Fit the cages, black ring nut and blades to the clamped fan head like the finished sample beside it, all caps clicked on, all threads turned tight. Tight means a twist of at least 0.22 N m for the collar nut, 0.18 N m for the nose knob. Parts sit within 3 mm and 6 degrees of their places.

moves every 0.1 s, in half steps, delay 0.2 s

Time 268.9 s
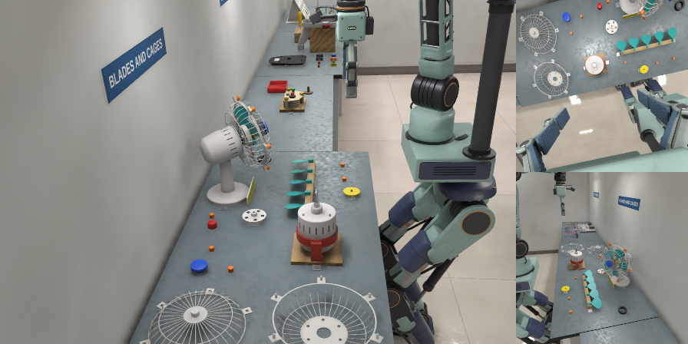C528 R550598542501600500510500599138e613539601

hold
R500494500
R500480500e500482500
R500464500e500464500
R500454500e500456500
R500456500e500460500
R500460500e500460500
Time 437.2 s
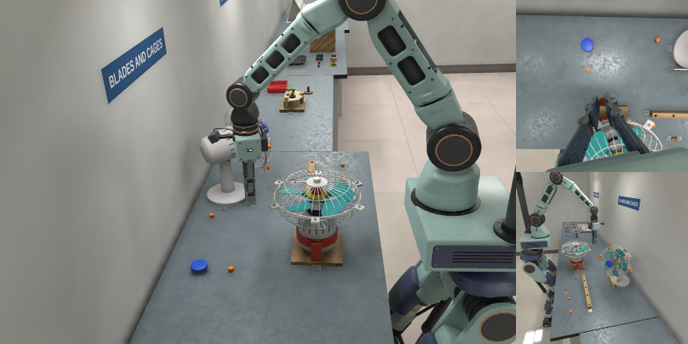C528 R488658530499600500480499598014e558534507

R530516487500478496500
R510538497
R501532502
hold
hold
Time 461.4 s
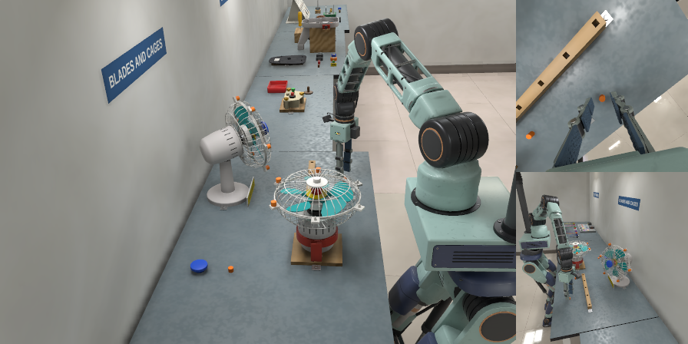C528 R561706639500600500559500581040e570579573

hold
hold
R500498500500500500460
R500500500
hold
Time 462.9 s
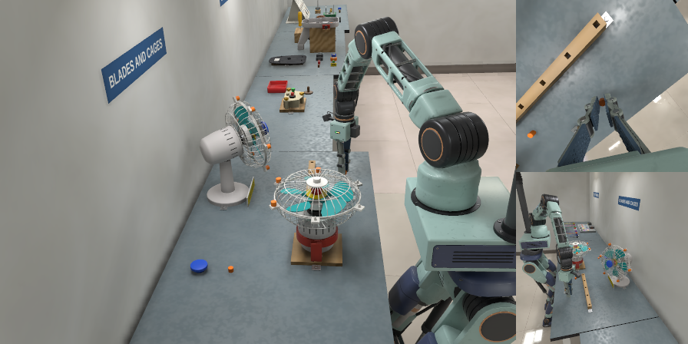C528 R561700639500600500559500581013e571573571

hold
hold
hold
B500503500
B500507500
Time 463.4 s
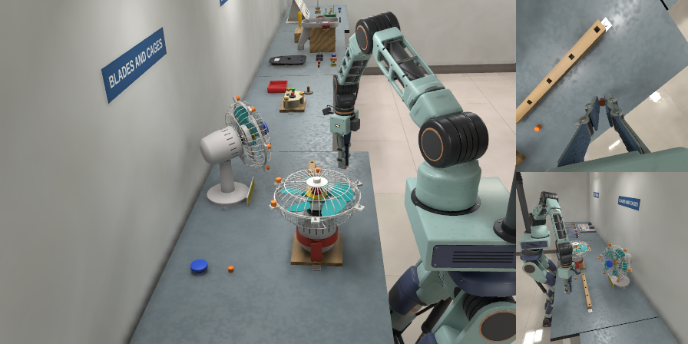C528 R561697639500600500559500581013e571573570

B501513500
B501519500
B502523500
B502527500
B502530500
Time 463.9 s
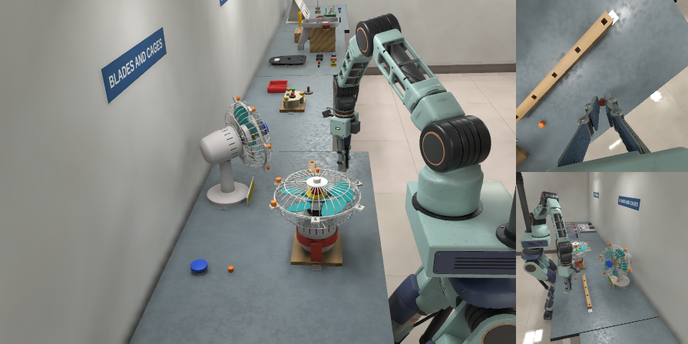C528 R560697631500600500559500581013e570573563

B501533500
B502534500
B502536500
B502536500
B502535500
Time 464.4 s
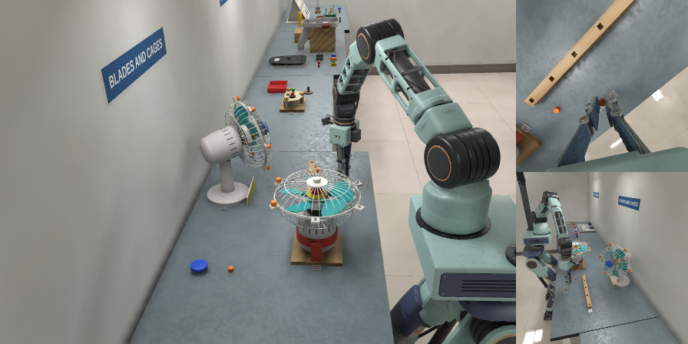C528 R557697613500600500559500581013e567573545

B502534500
B502532500
B502529500
B501525500
B501521500
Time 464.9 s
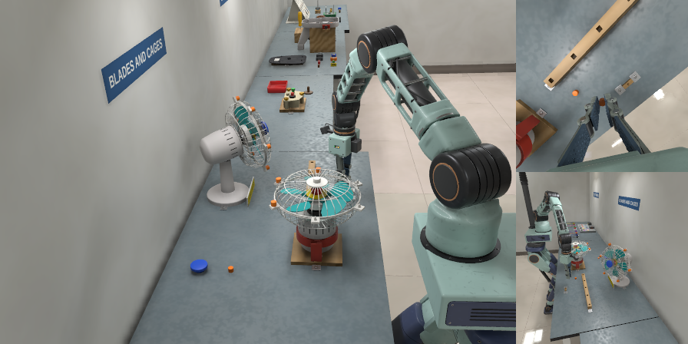C528 R554697595500600500559500581013e564573527

B501516500
B501511500
B500505500
hold
hold
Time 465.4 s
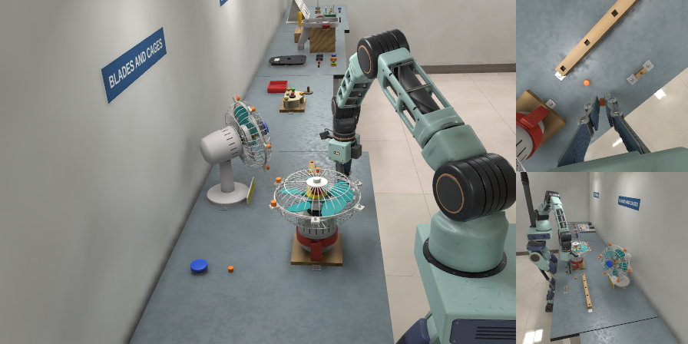C528 R553697587500600500559500581013e563573519

hold
hold
R501472495500524500500
R502440487500550500500
R502408480500574500500
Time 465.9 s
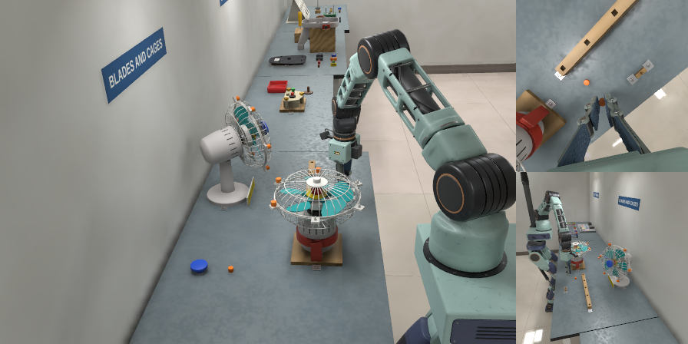C528 R553695587500600500564500577013e562571518

R503396477500588500500
R503386477497596499500
R503388473497598499500
R504396467498598501500
R505410458500596500500
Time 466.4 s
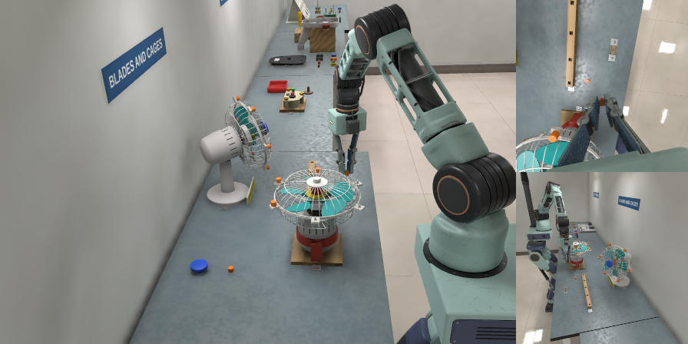C528 R554667581500600500600500506013e558555504

R510436434499596498500
R510464411497596499500
R513482395498598501500
R514496397500590500500
R510516422497566499500
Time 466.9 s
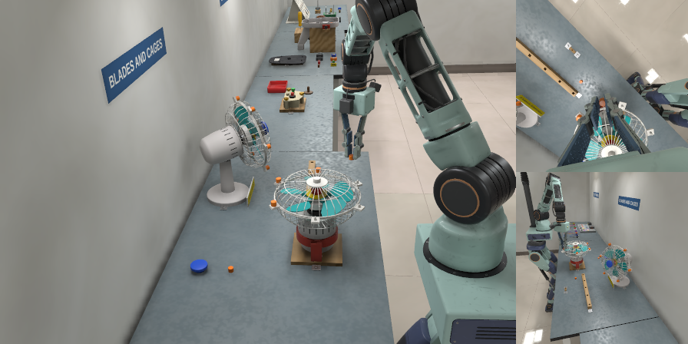C528 R556652561499600501566501425013e556541484

R506530455497538499500
R503524485497516499500
R502508496499504498500
hold
R500500500
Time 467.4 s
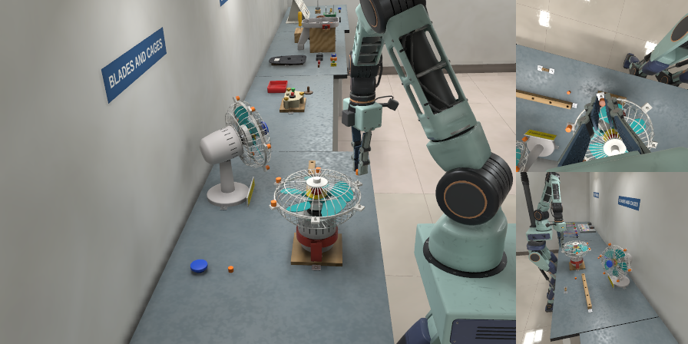C528 R558656550500600500537500407013e555538477

R498502501
R498516504
R497530506
R499532505
R499524503
R500512500
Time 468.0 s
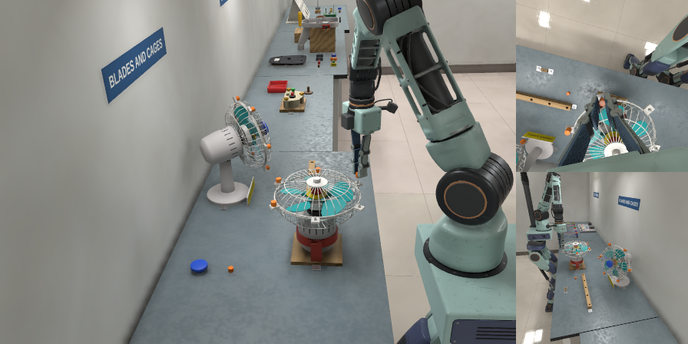C528 R557660551500600500537500407013e553540480

hold
hold
hold
R500508500
R500516500
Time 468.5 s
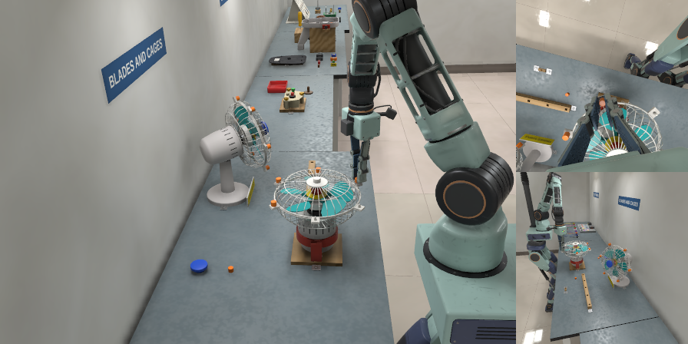C528 R557662551500600500537500407013e553541481

R500522500
R500530500
hold
R500528500
hold
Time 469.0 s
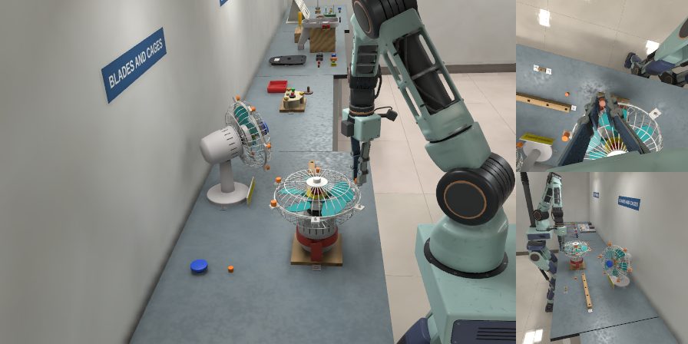C528 R557663551499600500537501407014e552541482

hold
R500510500
R500498500
R500494500
hold
hold
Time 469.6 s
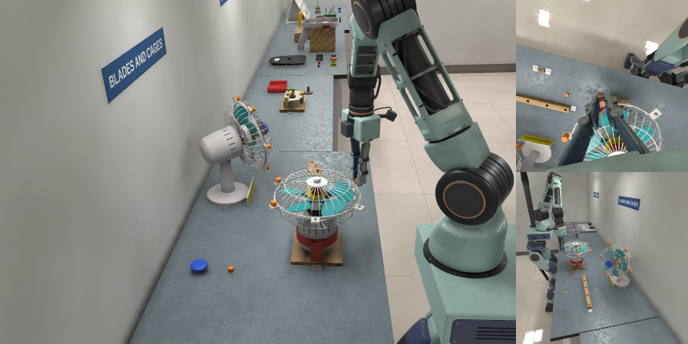C528 R557664551500600500537500407013e552541481

R501494502500500500512
hold
hold
R499500498
R498488501
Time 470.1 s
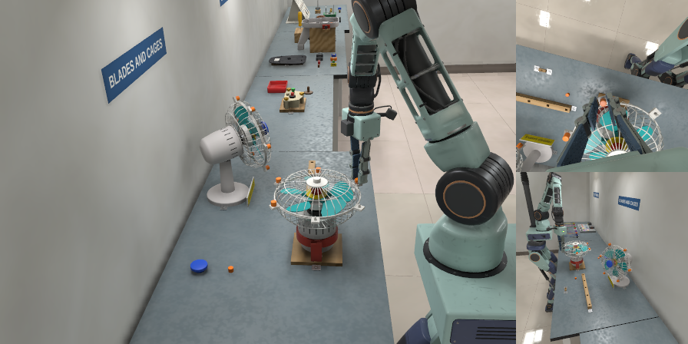C528 R557663551500600500537500407026e553541481

R498464504
R486460527500498500514
R469476565500494500500
R455500596500492500500
R451514606500490500500
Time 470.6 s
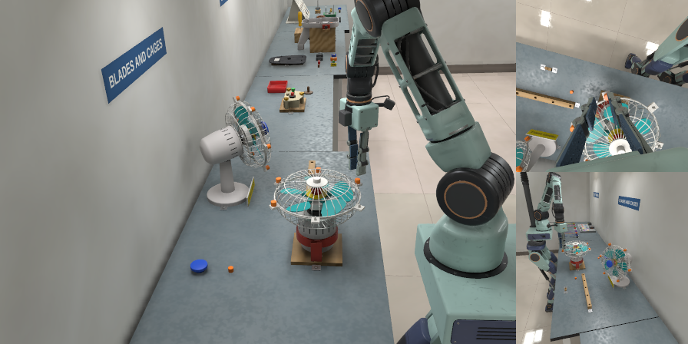C528 R554656558500600500539500408037e552542482

R451536598500488500500
R463570575500488500500
R473600553501490502500
R482616536504490502500
R487620526504490502500
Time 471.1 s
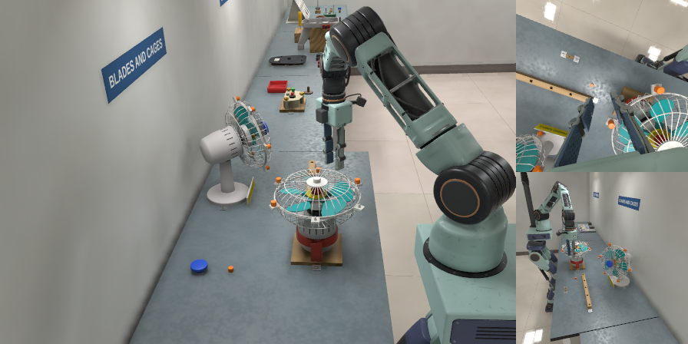C528 R543670581501600499548498412040e545562503

R491618524503490501500
R492606521501492502500
R493580516503494501500
R495550508503496501500
R498520504
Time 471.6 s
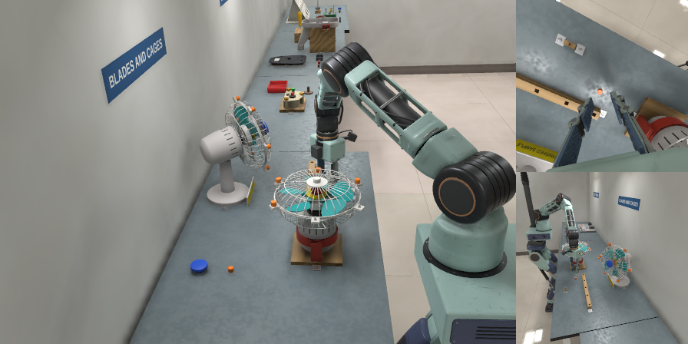C528 R540699587500600499555499416040e543581514

hold
hold
hold
R499516498
R499534498
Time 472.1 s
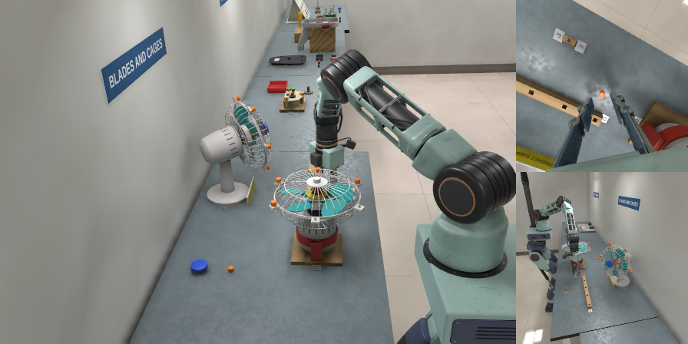C528 R539701587500600500555500417040e543582515

R501540497
R502532499500500500460
R500518500
hold
hold
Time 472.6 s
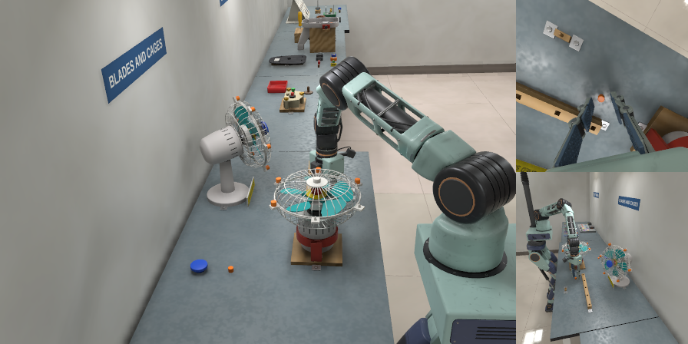C528 R539709587500600500555500417031e542587516

hold
hold
R502496499
R502476499
R506452494500494500500
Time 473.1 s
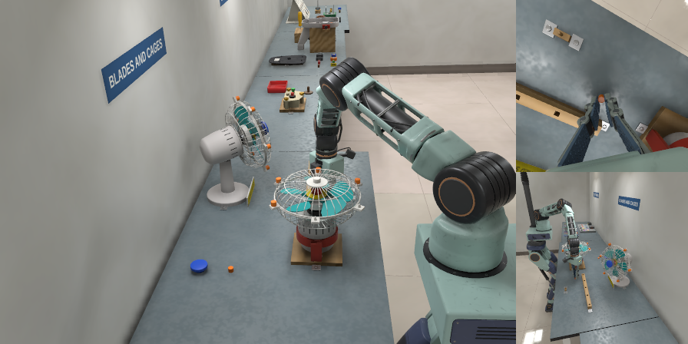C528 R539709587500600500555500417014e543587516

R519426477500474500500
R535410461499454498500
R544398449497442499500
R547396442497436499500
R551388440497432499500
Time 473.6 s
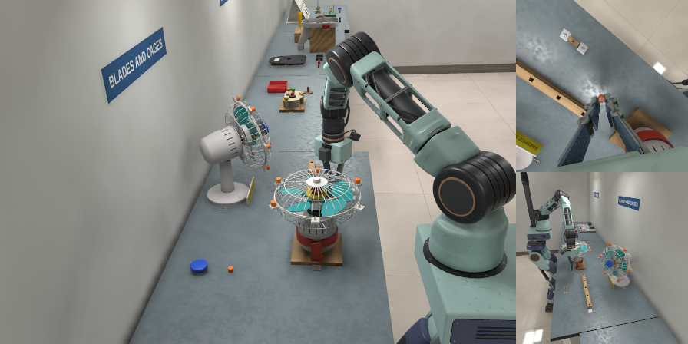C528 R546689579500600501577501436014e548567508

R552388439497432499500
R551390437496430498500
R546398431496430498500
R531412415499424498500
R515432396499418498500
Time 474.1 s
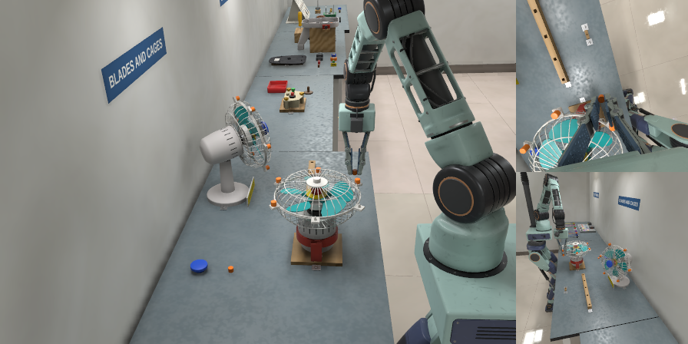C528 R559659562500600501600500496014e563541489

R493464381496420498500
R474494376496426498500
R462514376496430498500
R460522384497436499500
R470532418498456501500
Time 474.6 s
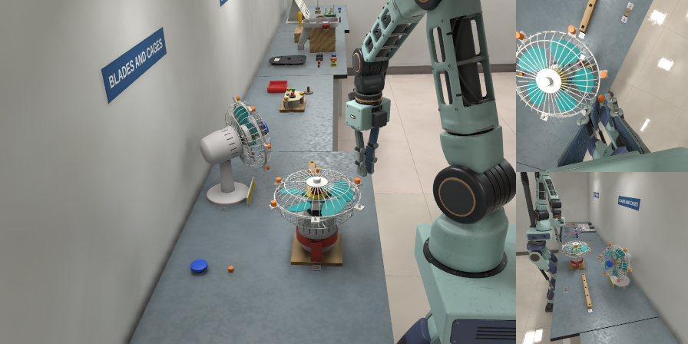C528 R557652531500600501578499563014e576528464

R484538454498476501500
R494526482
hold
R500500500500500500500
hold
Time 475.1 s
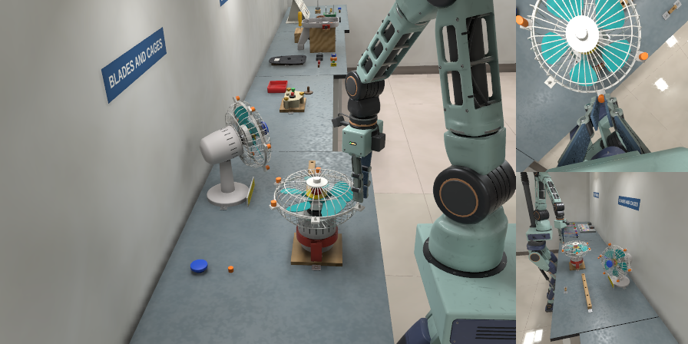C528 R553658519500600500562500579014e577527461

hold
R502506499
R503512501
R503518501
R500520500
R500514500
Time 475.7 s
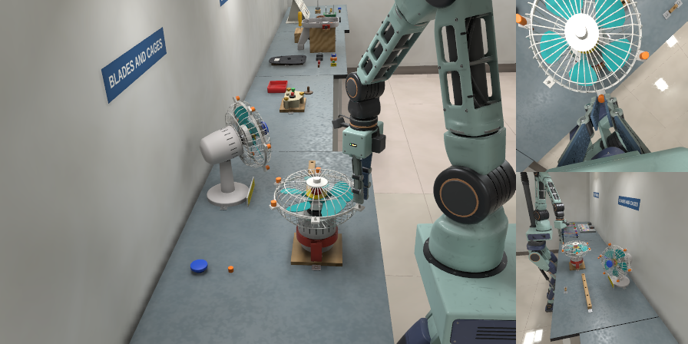C528 R553660519500600500562500579014e576527462

hold
hold
R500500500
hold
R500508500
R500516500
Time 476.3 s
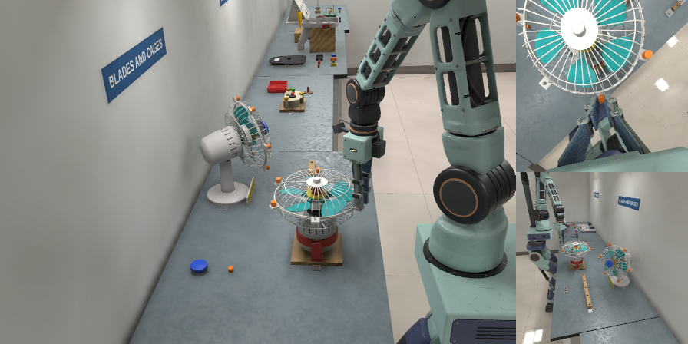C528 R553662519500600500562500579014e575528463

R500522500
R500528500
R500528500
hold
hold
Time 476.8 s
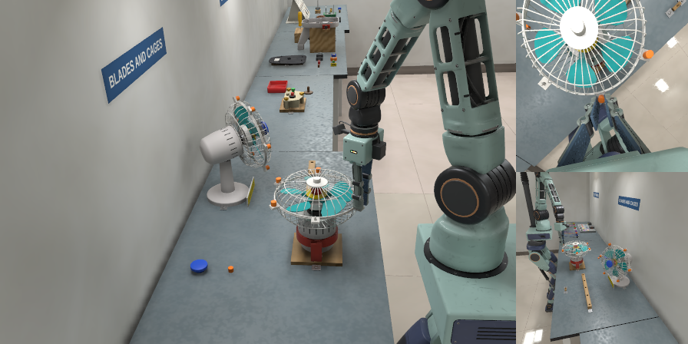C528 R553664518499600501562500579014e574528465

hold
R500508500
R502498499
R502496499
hold
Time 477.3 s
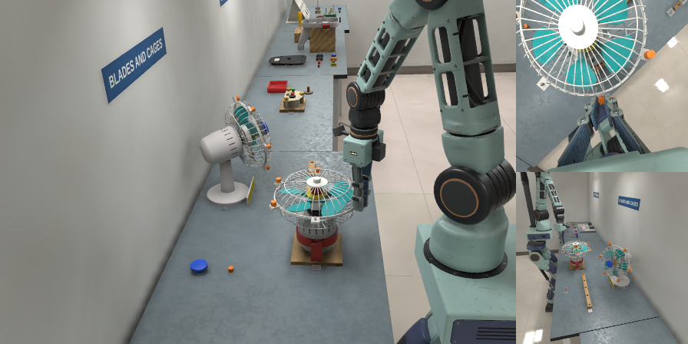C528 R553664519500600500562500579013e574528464

hold
R502496499500500500512
hold
hold
hold
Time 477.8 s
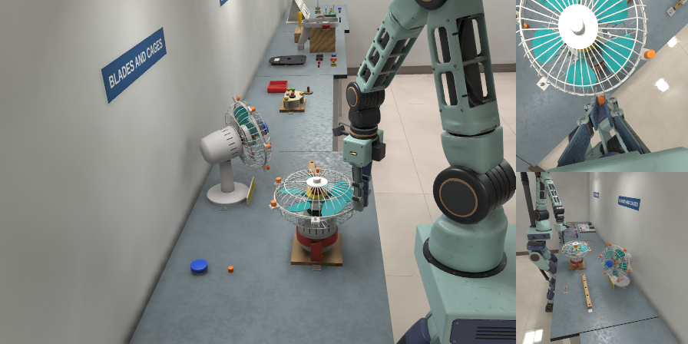C528 R553664518500600500562500579022e574528464

R496486500
R492462495
R473458474500500500514
R439476443500502500500
R412494422499504498500
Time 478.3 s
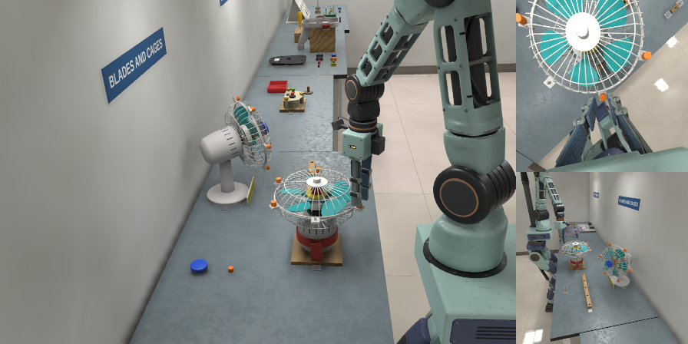C528 R550658516499600501562500579026e578526459

R403500413497504499500
R403504413498504501500
R398508414499504503500
R390518428499506503500
R387532453498506501500
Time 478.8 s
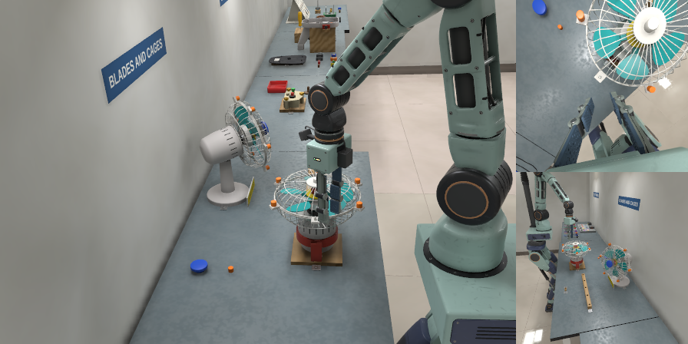C528 R525658493501600501564499576040e574526454

R386550484498504501500
R395566518499504503500
R402576546498506504500
R415580564
R424580575499504503500
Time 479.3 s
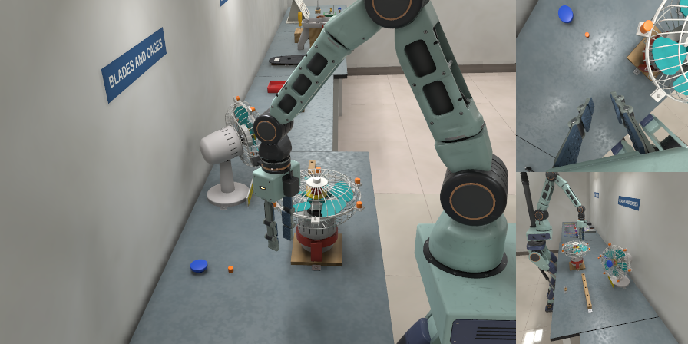C528 R496672492501600500568499573040e547537464

R426580579501506502500
R424582580
R423582578502504503500
R433574572502504503500
R448558558
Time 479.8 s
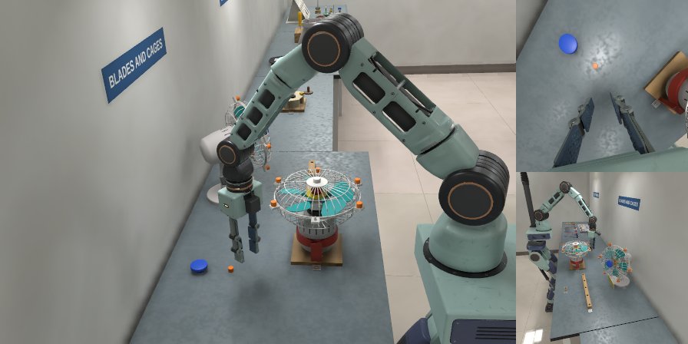C528 R475693511501600499571500570040e526560479

R468536537502502503500
R488516519
hold
R500500504
hold
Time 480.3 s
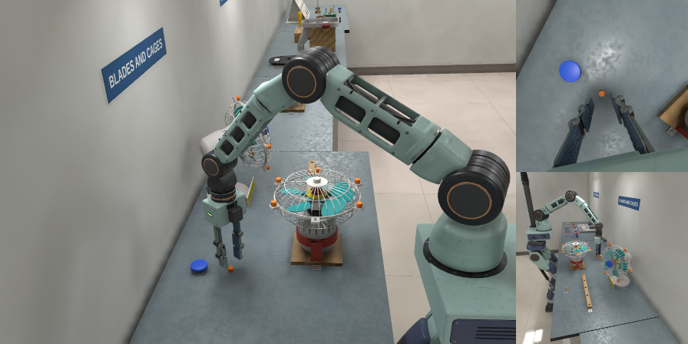C528 R468701519500600500572500569040e521571484

hold
hold
R500516500
R498532501
R498538501
R500534500500500500460
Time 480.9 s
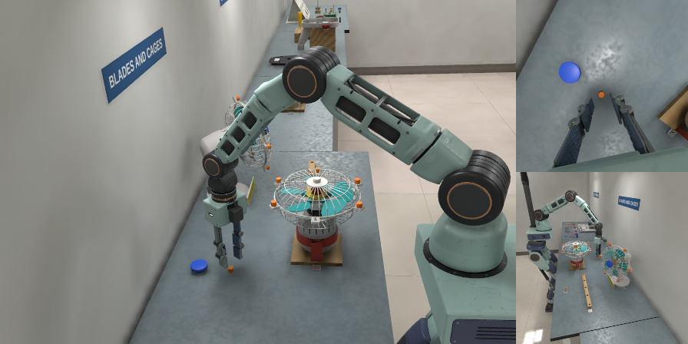C528 R468704519500600500572500569040e520573485

R500520500
hold
hold
hold
hold
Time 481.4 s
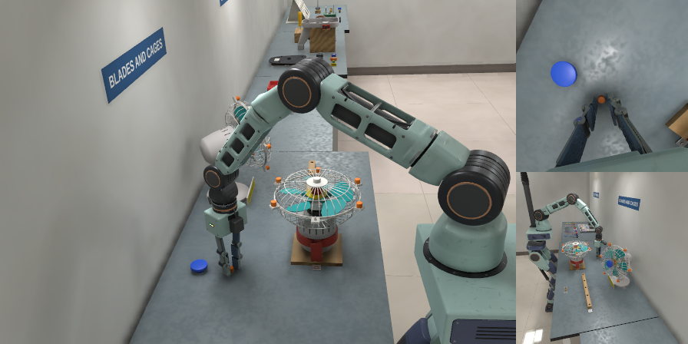C528 R467709519500600500572500569015e518576486

R502496499
R503476498
R506452494500502500500
R519430477500514500500
R535416461499526498500
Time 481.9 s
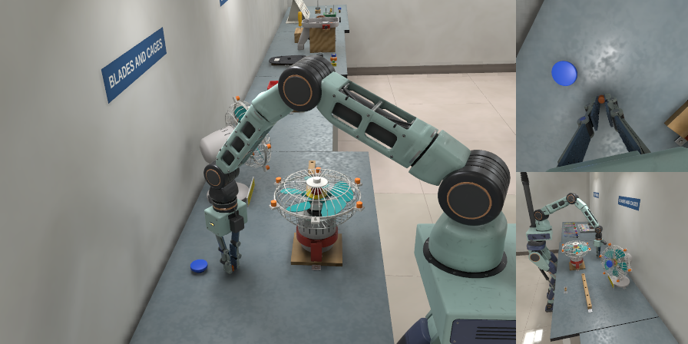C528 R468706519500600500572500569014e520572484

R547406447499532498500
R553400441499536498500
R555398440499538498500
R557400443499538498500
R569404452498540497500
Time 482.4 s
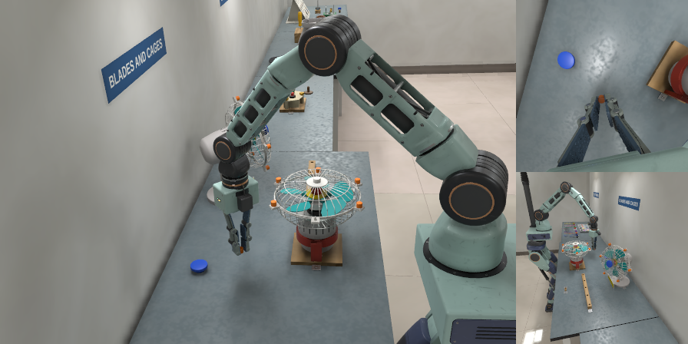C528 R479681506499600501588501547014e533548469

R583412467498542497500
R602428491499544498500
R617446517499544498500
R621464536499542498500
R610480542498536497500
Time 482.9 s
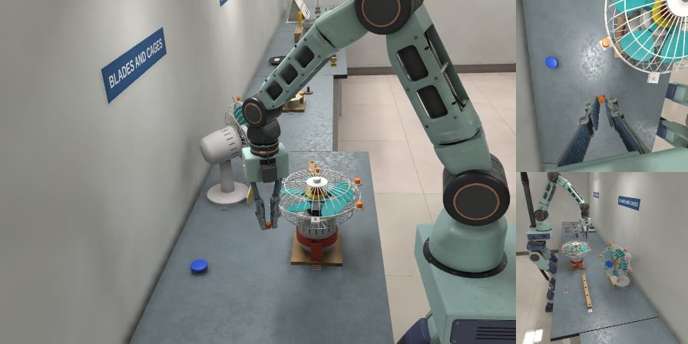C528 R501659498499600501599501511014e558531457

R579506532498524497500
R547524521501514497500
R520520511
R506508503
hold
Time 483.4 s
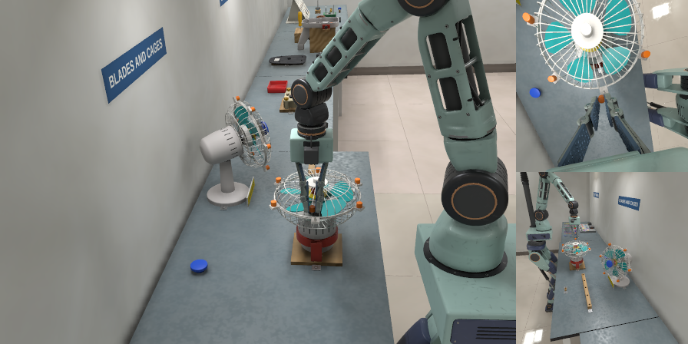C528 R523658506500600500599500486014e565529457

R500500500500502500500
hold
R500500500500500500500
hold
R500506500
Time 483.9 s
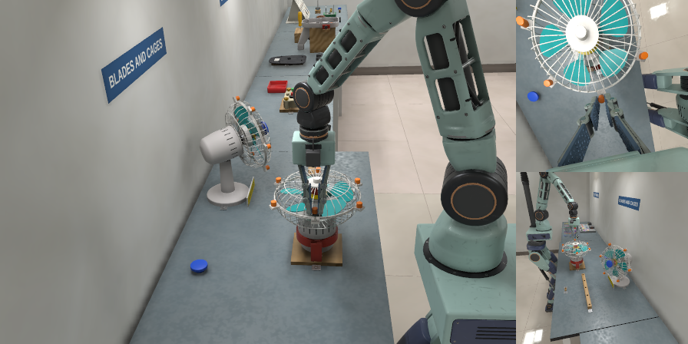C528 R523658506500600500599500486014e565529457

R502512499
R502518499
R500520500
R500514500
hold
hold
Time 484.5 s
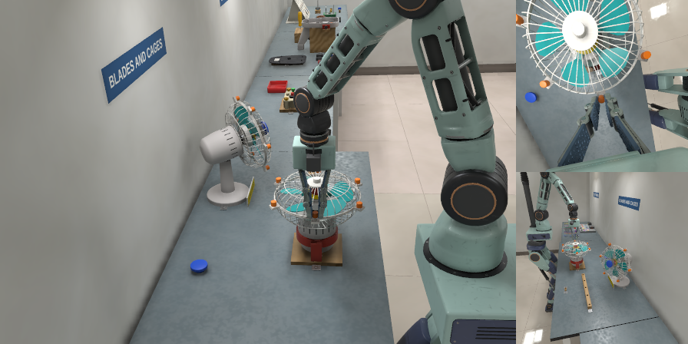C528 R523662506500600500599500486014e562530459

hold
R500508500
R500516500
R500520500
R500524500
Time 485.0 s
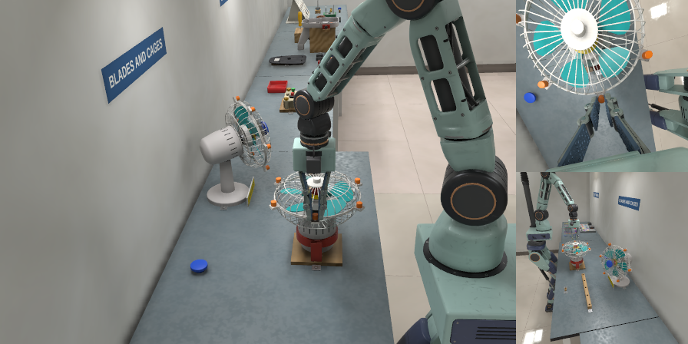C528 R523663506500600500599500486014e561530459

R500526500
hold
hold
hold
R502506499
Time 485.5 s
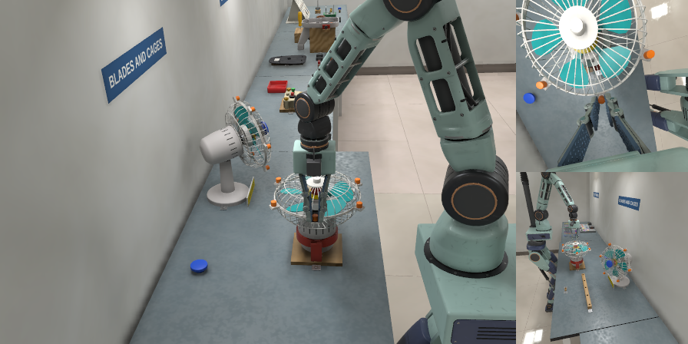C528 R523664506500600501599500486014e561530459

R502496499
R502494499
hold
hold
R500494500500500500512
hold
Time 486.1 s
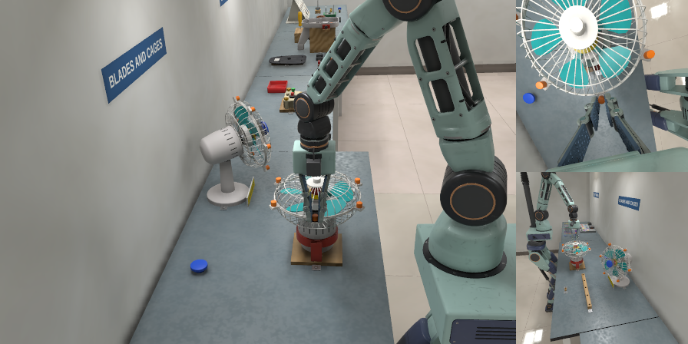C528 R523664506500600500599500486014e561530459

hold
R500500500
R497486499
R495462499
R467458491500492500540
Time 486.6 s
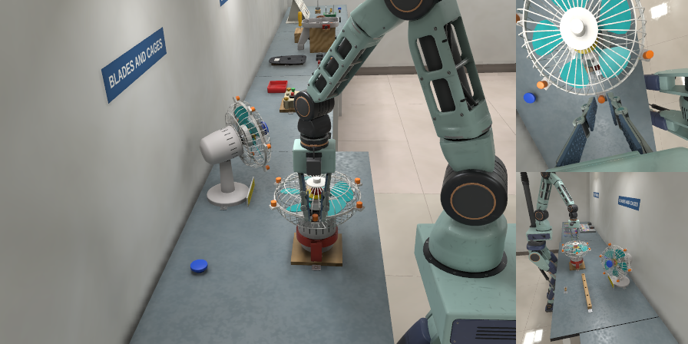C528 R523662506500600500599500486026e562530458

R426476481500476500540
R392494473499466498540
R381502470499464498540
R379510476500462500500
R380520485499460503500
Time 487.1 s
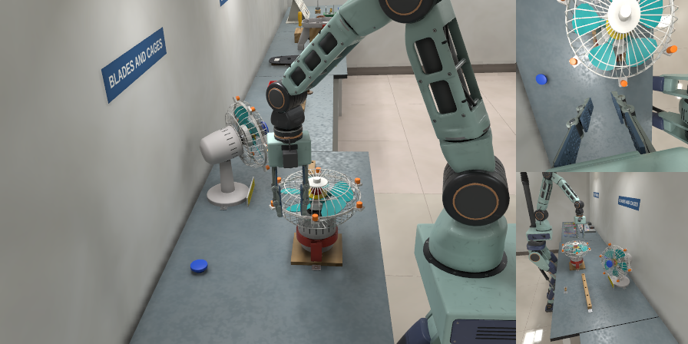C528 R502656501501600500600499508057e555532457

R381536498499458503500
R392554517501460502500
R404568533501460502500
R416580547499462503500
R426586555499462503500
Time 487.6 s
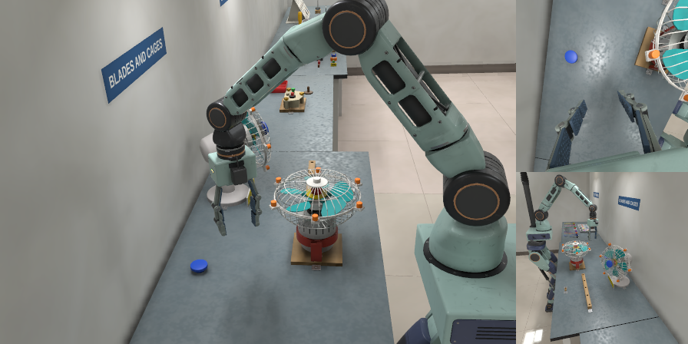C528 R472668502501600500589499545072e532547465

R429588560499462503500
R431588559501464502500
R433588560502466503500
R441580553502468503500
R454562543502474503500
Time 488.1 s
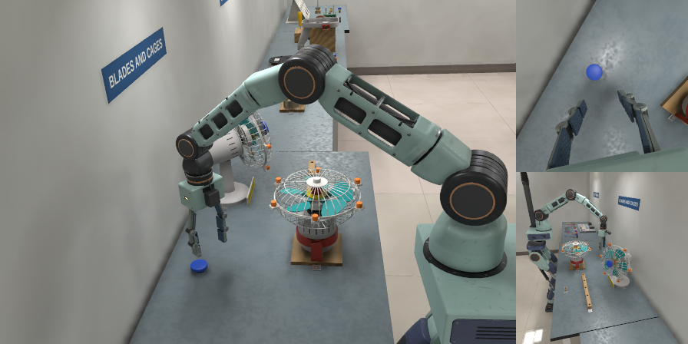C528 R452691517501600499569499572072e516575480

R472536528502486503500
R489516513501494502500
hold
R499500503501500502500
R499498503
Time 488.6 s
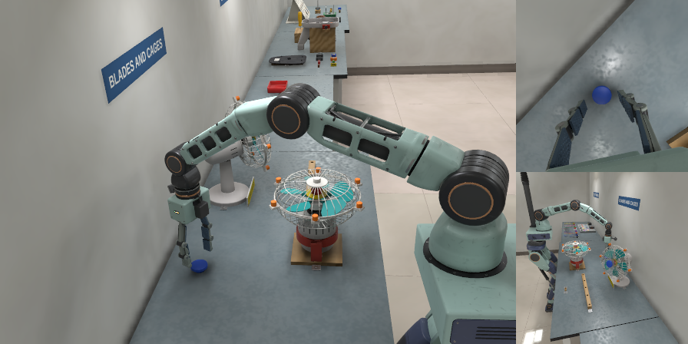C528 R445700523501600500559500581072e512589484

hold
hold
R501500502
hold
hold
hold
